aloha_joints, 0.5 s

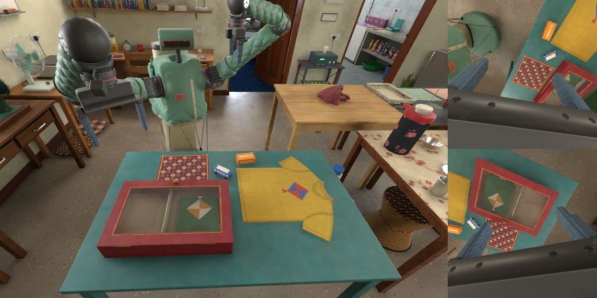R joints 116 37 -83 54 -87 111 -171, 938 -430 499, 17 4 -99, 17 -99 -1, 110. L joints 146 39 -102 104 137 -102 144, 559 120 532, 0 0 -100, 98 -21 0, 110. Torso joints 479. Base. Camera 1447 -411 813, -68 37 -63, 46 89 3
[2.540, 0.678, -1.781, 1.819, 2.390, -1.786, 2.507, 1.00, 2.033, 0.648, -1.449, 0.938, -1.522, 1.930, -2.986, 1.00, 0.479, 0.000, 0.000, 0.000]

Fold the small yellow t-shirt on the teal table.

[2.540, 0.676, -1.781, 1.818, 2.391, -1.786, 2.508, 1.00, 2.033, 0.649, -1.449, 0.938, -1.522, 1.930, -2.988, 1.00, 0.479, 0.056, 0.137, -0.133]
